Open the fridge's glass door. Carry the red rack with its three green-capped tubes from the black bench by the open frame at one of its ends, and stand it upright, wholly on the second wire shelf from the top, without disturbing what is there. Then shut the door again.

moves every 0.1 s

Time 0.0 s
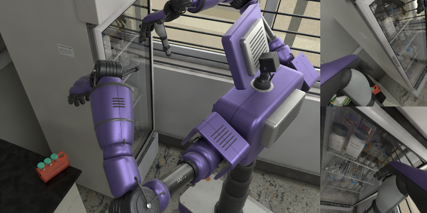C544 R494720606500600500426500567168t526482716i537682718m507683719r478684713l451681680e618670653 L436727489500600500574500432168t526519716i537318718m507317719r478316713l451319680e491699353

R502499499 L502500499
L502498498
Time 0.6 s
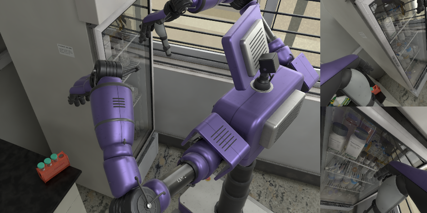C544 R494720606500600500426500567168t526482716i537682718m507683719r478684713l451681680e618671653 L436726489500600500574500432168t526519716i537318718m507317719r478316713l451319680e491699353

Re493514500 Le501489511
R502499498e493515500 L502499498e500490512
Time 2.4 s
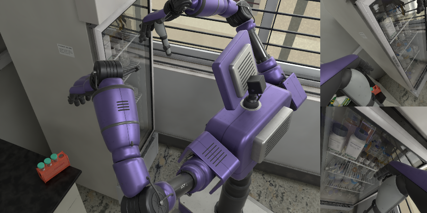C544 R494719606500600500426500567168t526482716i537682718m507683719r478684713l451681680e616692643 L436726488500600500574500432168t526519716i537318718m507317719r478316713l451319680e497712362

Re490521495 Le498502518
Re490521495 Le498502518
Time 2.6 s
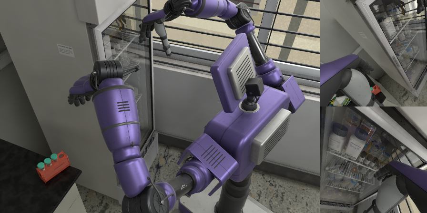C544 R494719606500600500426500567168t526482716i537682718m507683719r478684713l451681680e615695641 L436726488500600500574500432168t526519716i537318718m507317719r478316713l451319680e498714364

Re490520495 Le498503518
Re489520495 Le497503519
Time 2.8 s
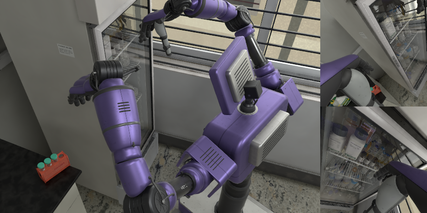C544 R495719606500600500426500567168t526482716i537682718m507683719r478684713l451681680e614698639 L436726488500600500574500432168t526519716i537318718m507317719r478316713l451319680e498717366

Re489520494 Le497503519
Re489520494 Le497503519
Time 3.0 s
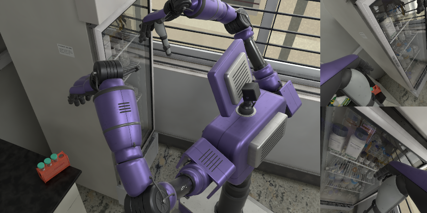C544 R494719606500600500426500567168t526482716i537682718m507683719r478684713l451681680e614701637 L436726488500600500574500432168t526519716i537318718m507317719r478316713l451319680e499719368

Re489520494 Le497504519
Re489520494 Le497504519
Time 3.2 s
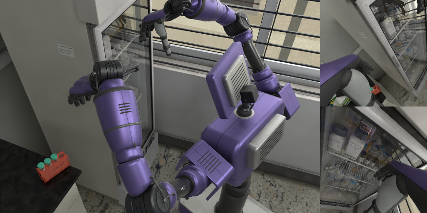C544 R495719606500600500426501567168t526482716i537682718m507683719r478684713l451681680e613704635 L436726488500600500574500432168t526519716i537318718m507317719r478316713l451319680e499721370

Re488520493 Le496504520
Re488520493 Le496504520
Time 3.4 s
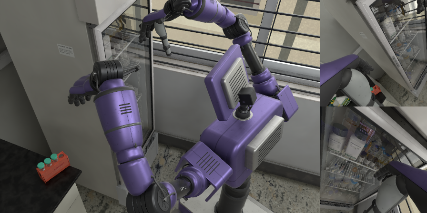C544 R494719606500600500426500567168t526482716i537682718m507683719r478684713l451681680e612707633 L436726488500600500574500432168t526519716i537318718m507317719r478316713l451319680e499723372

R502500499e488520493 Le496505520
Re488520492 Le496505520
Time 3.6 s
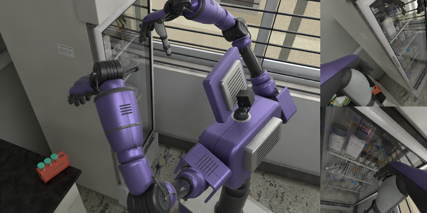C544 R495719606500600500426500567168t526482716i537682718m507683719r478684713l451681680e611709631 L436726488500600500574500432168t526519716i537318718m507317719r478316713l451319680e500725374

Re488520491 L501500499e496505521
R501500499e488519491 Le496504520
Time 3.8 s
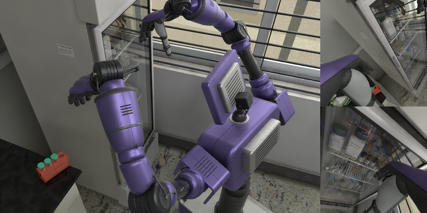C544 R495719606500600500426501567168t526481716i537682718m507683719r478684713l451681680e610712629 L436726488500600500574500432168t526519716i537318718m507317719r478316713l451319680e500728376

Re488517493 Le495503519
Re489514495 Le494501517
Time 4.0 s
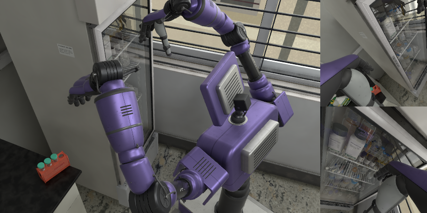C544 R494719606500600500426500567168t526481716i537682718m507683719r478684713l451681680e610715626 L436726488500600500574500432168t526519716i537318718m507317719r478316713l451319680e500730378

R501501499e489513497 Le494500516
Re489513498 Le494499515
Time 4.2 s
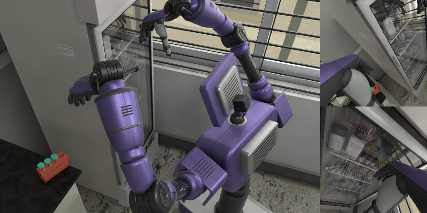C544 R495719606500600500426500567168t526481716i537682718m507683719r478684713l451681680e609716625 L436726488500600500574500432168t526519716i537318718m507317719r478316713l451319680e500731379

L501501500
Re490510499 Le494498514
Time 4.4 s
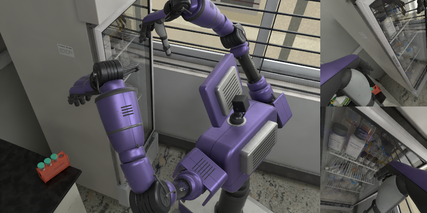C544 R494720606500600500426500567168t526482716i537682718m507683719r478684713l451681680e609717624 L436726488500600500574500432168t526519716i537318718m507317719r478316713l451319680e500731380

hold
hold
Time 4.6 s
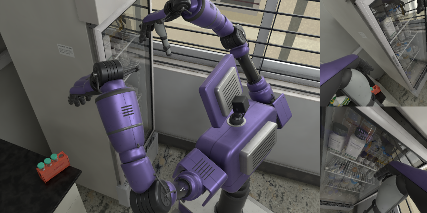C544 R494720606500600500426500567168t526481716i537682718m507683719r478684713l451681680e609718623 L436726488500600500574500432168t526519716i537318718m507317719r478316713l451319680e500732380

hold
hold
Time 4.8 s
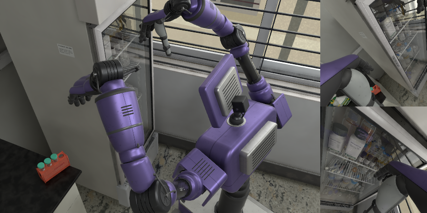C544 R494720606500600500426500567168t526481716i537682718m507683719r478684713l451681680e609718623 L436726488500600500574500432168t526519716i537318718m507317719r478316713l451319680e500732380

hold
hold
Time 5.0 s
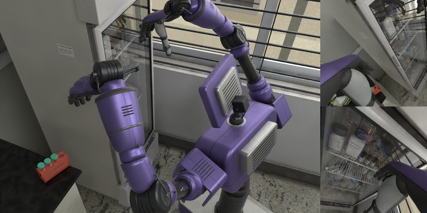C544 R494720606500600500426500567168t526481716i537682718m507683719r478684713l451681680e609718624 L436726488500600500574500432168t526519716i537318718m507317719r478316713l451319680e500731380

hold
Li501500500r500502500
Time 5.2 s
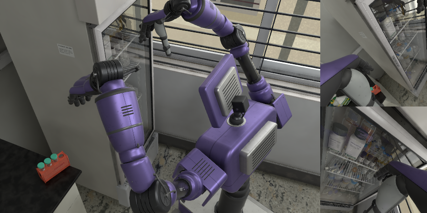C544 R494720606500600500426500567168t526481716i537682718m507683719r478684713l451681680e609718624 L436726488500600500574500432168t526519716i537318718m507317719r478316713l451319680e500732380

Li502500500m501500500r500531501l501510505
Li503500500m503500500r501583481l505554510
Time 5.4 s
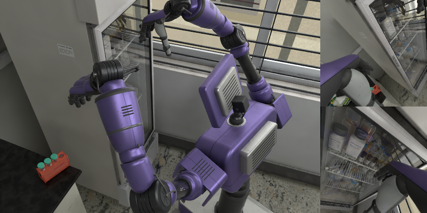C544 R494720606500600500426500567168t526481716i537682718m507683719r478684713l451681680e609718624 L436726488500600500574500432168t526518716i538318718m508317719r478337714l452327684e500732380

Li504499500m504500500r504606430l512603480
Lr504572412l511597429
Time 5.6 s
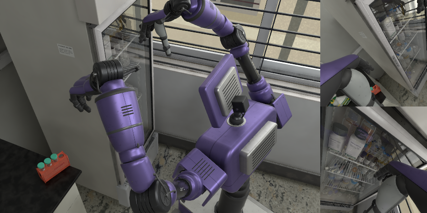C544 R494720606500600500426500567168t526481716i537682718m507683719r478684713l451681680e609718624 L436726488500600500574500433168t526519716i541317718m510317719r481422666l460407676e500731380

Lr503525430l504550423
Ll501506453
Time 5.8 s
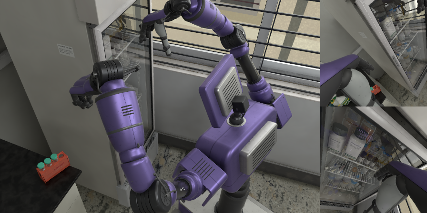C544 R494720606500600500426500567168t526481716i537682718m507683719r478684713l451681680e609718624 L436726488500600500574500433168t526519716i542317718m511317719r482430621l462434616e500731380

Ll500498483
R501500498 Lr500500497l501499492
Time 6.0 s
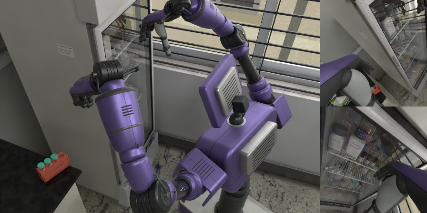C544 R494720606500600500426500567168t526481716i537682718m507683719r478684713l451681680e609718624 L436726488500600500574500433168t526519716i542317718m511317719r482430618l462432608e500731380

R500500492502498504500 L501499501503500498500r500500498l501500497
R500499487503496509500 L501498504505499496500l501499498
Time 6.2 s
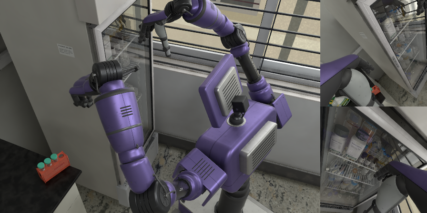C544 R494720604496600502425496566168t526482716i537682718m507683719r478684713l451681680e610718625 L436726489502600502574500433168t526519716i542317718m511317719r482430616l462432606e500732380

R506487495503494512500 L502497506509499493500
R512472511503493513500 L502497510512498490500
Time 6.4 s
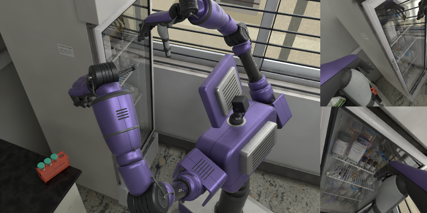C544 R494717604487599506423486562168t526481716i537682718m507683719r478684713l451681680e614717630 L436726491507599510575501433168t526519716i542317718m511317719r482430616l462431605e498733380

R521464524500494511500 L501498511513498488500
R528465528498495507500 L502498513514498488500
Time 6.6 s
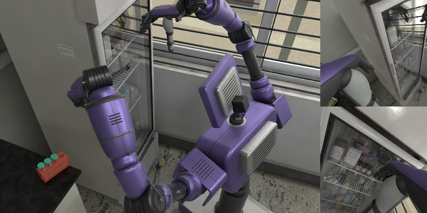C544 R498709610479598506421480558168t526481716i537682718m507683719r478684713l451681680e621717637 L437725495516597520576501435168t526519716i542317718m511317719r483430616l462431605e496736379

R533469529497496504500 L502498512514498488500
R536471528496496503500 L502498511514498488500
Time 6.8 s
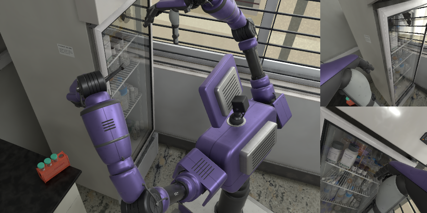C544 R505702616476597503420479556168t526481716i537682718m507683719r478684713l451681680e627717642 L438725499524592530577501436168t526519716i542317718m511317719r483430616l462431605e493740377

R538473527496497501500 L503499512514497488500
R539475527497498499500 L503499515514497488500
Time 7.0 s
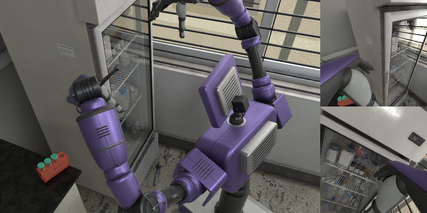C544 R513697622475597499419480554168t526481716i537682718m507683719r478684713l451681680e633717647 L439724503531586540578500438168t526519716i542317718m511317719r483430616l462431605e490744375

R540477526497499499500 L502499519514498489500
R540478526497500498500 L502499524513498490500
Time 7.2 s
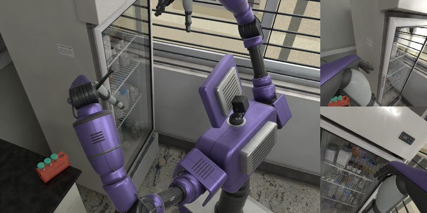C544 R522692628476597497418481554168t526481716i537682718m507683719r478684713l451681680e638717649 L439724508537579548579500439168t526519716i542317718m511317719r483430616l462431605e487748373

R540480526497500497500 L503500529509498493500
R539482524497499497500 L503500530506499496500
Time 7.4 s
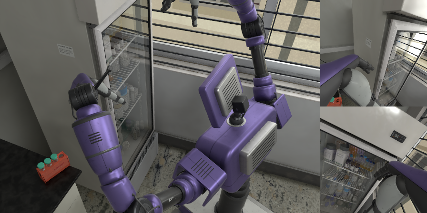C544 R530688634478597494417484554168t526481716i537682718m507683719r478684713l451681680e642717650 L439723515540575553579500439168t526519716i542317718m511317719r483430616l462431605e485750373

R535484520498499497500 L502500524503499498500
R528487515498500498500 L502499516
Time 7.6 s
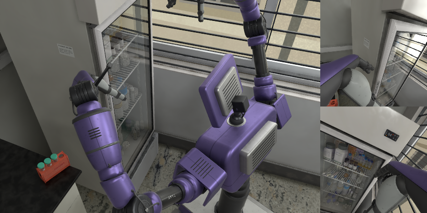C544 R537684638479597491417487554168t526481716i537682718m507683719r478684713l451681680e645716651 L440723520542574553579499439168t526519716i542317718m511317719r483430616l462431605e484749375

R519491509499501498500 L502498506
R513494506500501498500 L501499501
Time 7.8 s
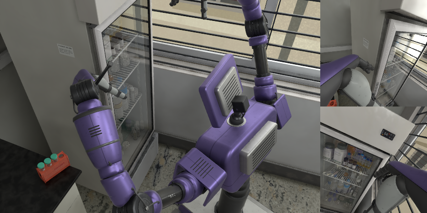C544 R541683640479597490417488554168t526481716i537682718m507683719r478684713l451681680e647716651 L440723521541574554580499439168t526519716i542317718m511317719r483430616l462431605e484748376

R506497502
hold
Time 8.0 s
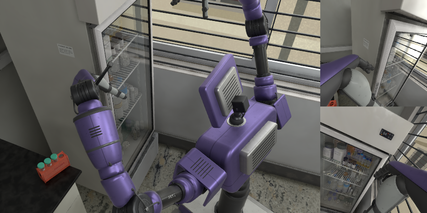C544 R542682641480597490417488554168t526481716i537682718m507683719r478684713l451681680e647715650 L440723521541573554580500440168t526519716i542317718m511317719r483430616l462431605e484748376

hold
hold
